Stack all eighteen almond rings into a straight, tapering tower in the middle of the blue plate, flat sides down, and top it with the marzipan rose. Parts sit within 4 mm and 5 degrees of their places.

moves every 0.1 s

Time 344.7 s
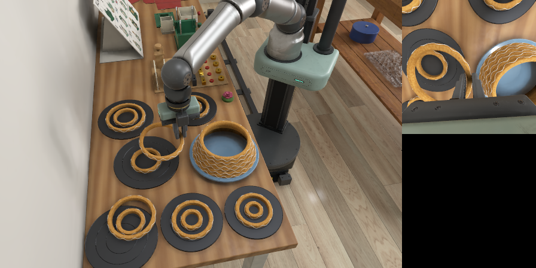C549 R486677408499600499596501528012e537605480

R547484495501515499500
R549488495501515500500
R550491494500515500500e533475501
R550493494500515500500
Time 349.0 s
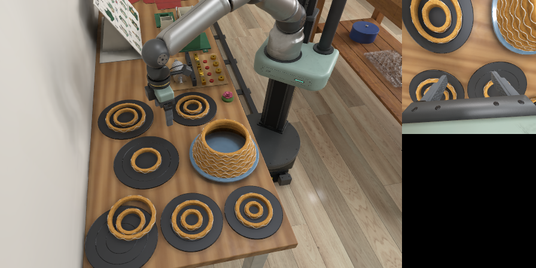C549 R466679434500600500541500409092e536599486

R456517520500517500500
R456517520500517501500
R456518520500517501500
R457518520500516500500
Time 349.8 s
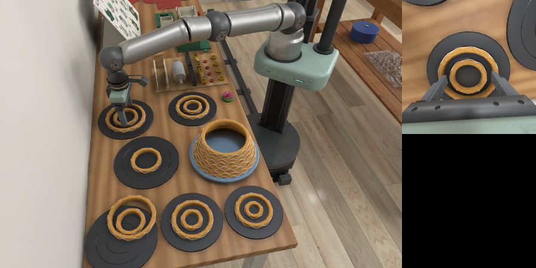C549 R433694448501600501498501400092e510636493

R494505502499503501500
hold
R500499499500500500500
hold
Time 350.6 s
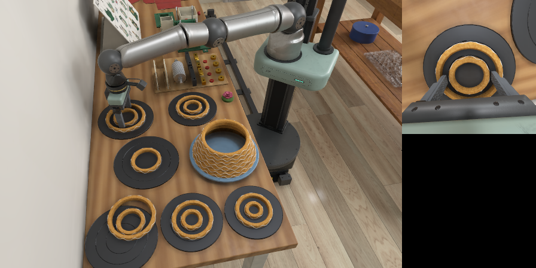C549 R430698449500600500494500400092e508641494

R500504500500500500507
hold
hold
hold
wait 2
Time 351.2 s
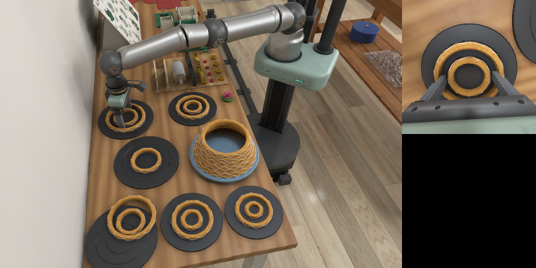C549 R430699449500600500494500400096e508641494

R500494500
R500486499500501500500
R505479497500505500500
R512476494500509500500
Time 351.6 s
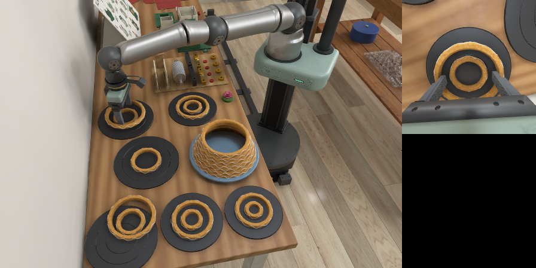C549 R431694449500600500491500400096e509639494

R524472487500512500500
R534474484500515500500
R540477481500516500500
R541479480500516500500
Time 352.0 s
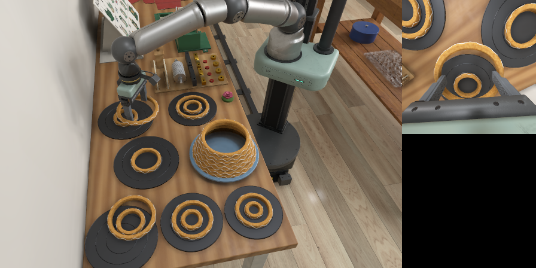C549 R447681441500600500467500406095e522614488

R541483480500516500500e536467485
R543484480500516500500
R543486479501516500500
R542487479501516500500
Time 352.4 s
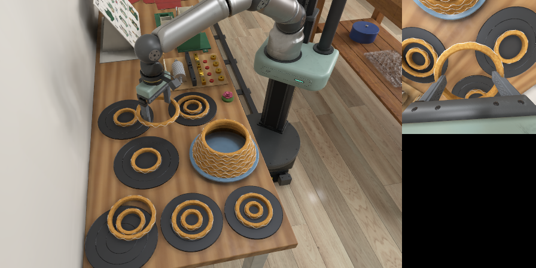C549 R466675432500600500444500417095e538601482

R543488478500516500500
R544490478500516499500
R543491479500516499500
R543492479500516500500
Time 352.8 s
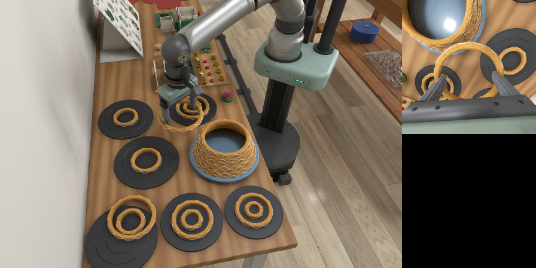C549 R483671424500600500427500431095e552594479

R544493478500516500500
R544495478500516500500
R544497478500517500500
R543500479500516500500
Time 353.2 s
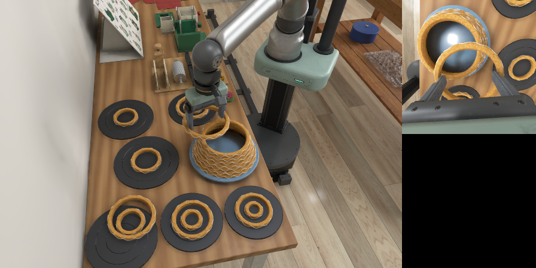C549 R505668413500600500411500455095e565590477

R538505481500514499500
R531508485500512500500
R520510490500509500500
R511511495500506500500
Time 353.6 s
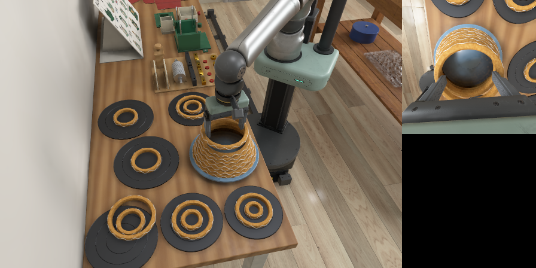C549 R517672407500600500405500470095e573590474

R503507498
R501502499
hold
hold
R500505500
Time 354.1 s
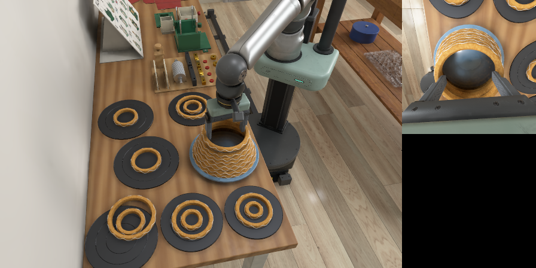C549 R517673407500600500404500472096e574590474

R500509500500500499500
R501508500
hold
hold
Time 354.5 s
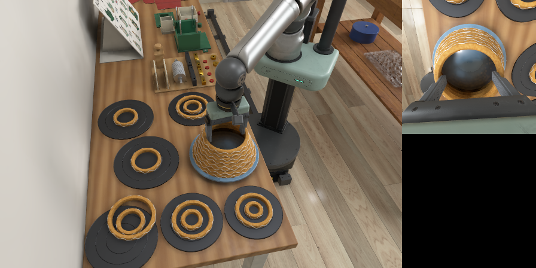C549 R518676407500600500404500471095e573591473

R499500500500500500495
hold
R500500500500500500497
hold
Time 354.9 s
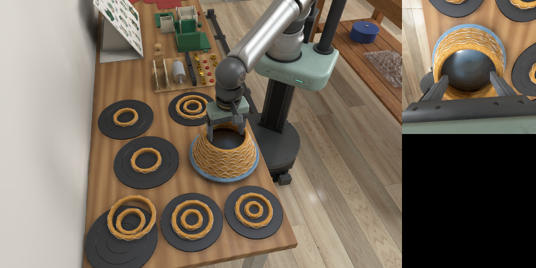C549 R517676407500600500404500471088e573591473

hold
hold
R500494500
R499487499
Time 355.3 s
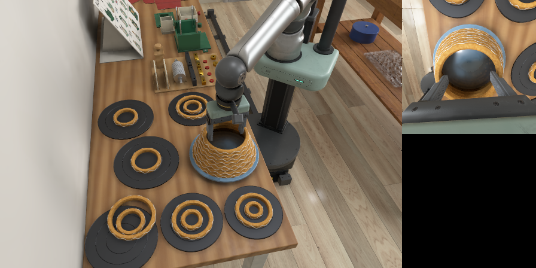C549 R517674407500600500404500472088e573591473

R495479496496503499503
R489474491492506498460
R477472483489508498460
R467475474486509497460
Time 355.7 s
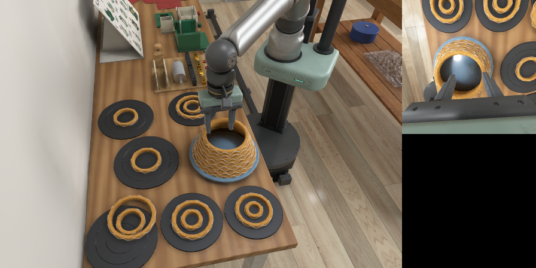C549 R510663401502599486402500481050e569589476

R460480470485510497460
R457485469485511498460
R456492467484511499482
R455497467484511500500
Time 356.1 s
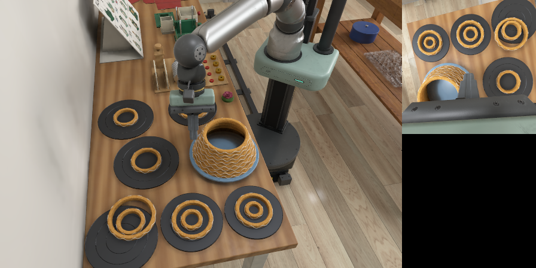C549 R491657387501593464400500497000e555598474

R455503468484510501500
R455509468484510501500
R455515469484511501500
R457521470484511502500
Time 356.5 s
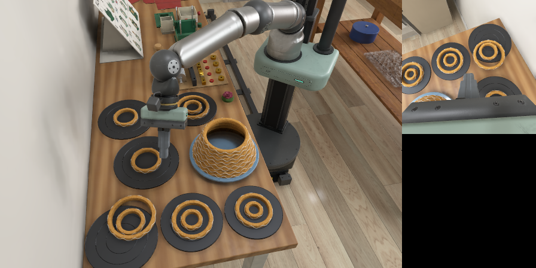C549 R472662373493582444401501513000e540615472

R462529473484511503500
R466536476484511504500
R473541480485510505500
R478545485485510505500
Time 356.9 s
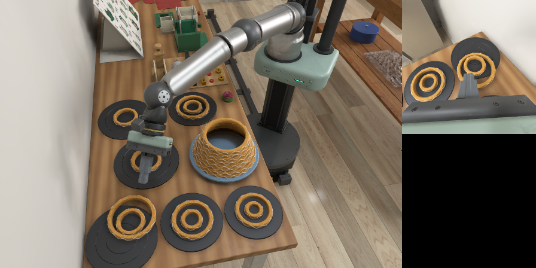C549 R459678363479567429404500528000e533629470

R486543490486510505500
R492538495489508504500
R496529498493506503500
R498520500496505502500e498503501
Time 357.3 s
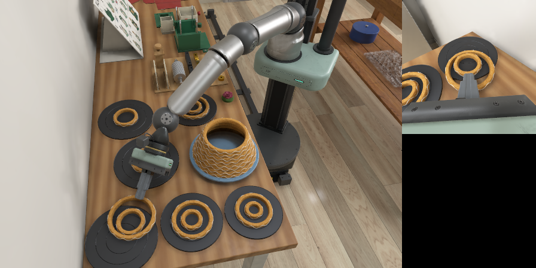C549 R455691361469555423407501538000e532632471

R500509500e500501500
R500502500499500501500
hold
hold
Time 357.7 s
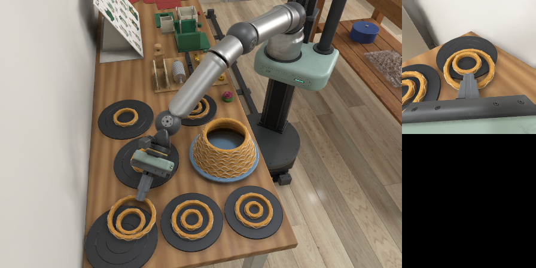C549 R455693361466553422408500540000e531632471

R501504500
R500508500
R501507502502500499500
R502503504505500498500
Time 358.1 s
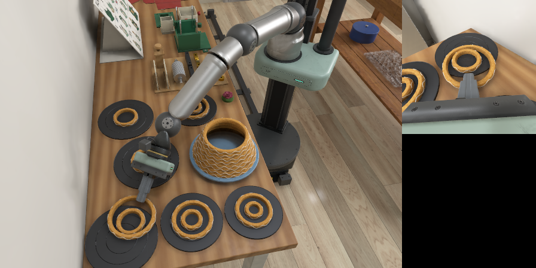C549 R455696362467555423408500539000e531633471

R504501507508500496500
R504501509511500495500
R505500511510500496500
R506501513508500497500
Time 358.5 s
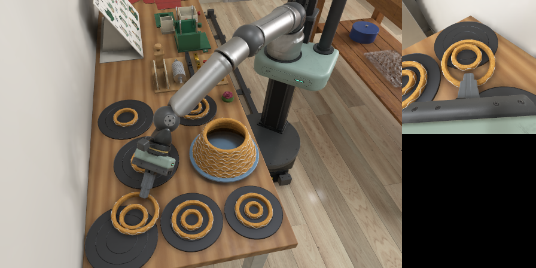C549 R457696366471567432408500539000e535632468

R505501514
R505500512501500499500
R504500508
hold
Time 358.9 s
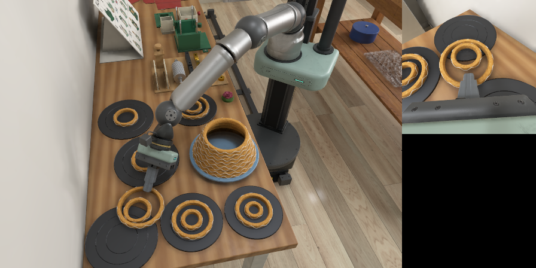C549 R459696371472569433408500540000e537626469

hold
hold
R500495500501500500500
R499490498500501500500
R497490490497502501500
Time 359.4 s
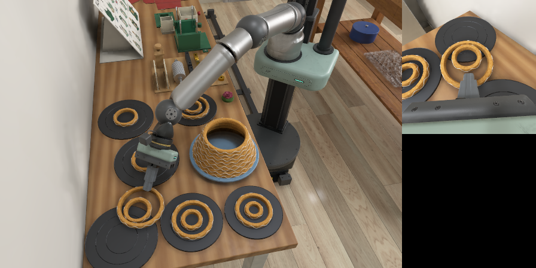C549 R459695371472570434408500540000e538625469

R494494482495504503540
R491497476494505504540
R492499475494505503540
R494504481495503502540
